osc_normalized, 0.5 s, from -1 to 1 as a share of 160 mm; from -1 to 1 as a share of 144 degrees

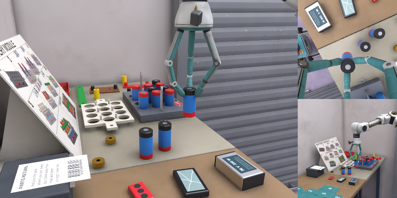R 563 -57 145, 1 0 -100, 72 -69 0, 25, tips 0 -18 198, 17 10 199, -16 9 199. Base. Camera 739 512 320, -13 -94 -31, -99 13 -1

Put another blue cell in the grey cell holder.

[0.141, -0.769, 0.176, 0.000, 0.000, 0.000, 0.88, 0.000, 0.000, 0.000, 0.000, 0.000, 0.000, 0.000, 0.000, 0.000, 0.000, 0.000, 0.000]
